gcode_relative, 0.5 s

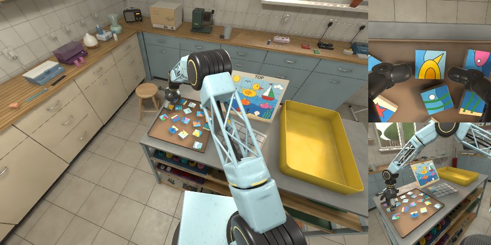R 817 435 34, 11 22 -97, 97 -23 6, 49, tips 0 -37 158, 30 125 157, 0 35 161, -30 116 164. Base. Camera 15 214 843, 62 8 -78, 14 -99 0

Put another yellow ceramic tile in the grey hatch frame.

G91 G1 X2.9 Y4.1 Z-16.5 A0.2 B-0.1 C-0.3 S44.9
M100 (thumb) 0.0 3.7 -1.4
M100 (middle) 0.0 -3.6 -1.4
M100 (ring) 0.0 2.9 -2.5
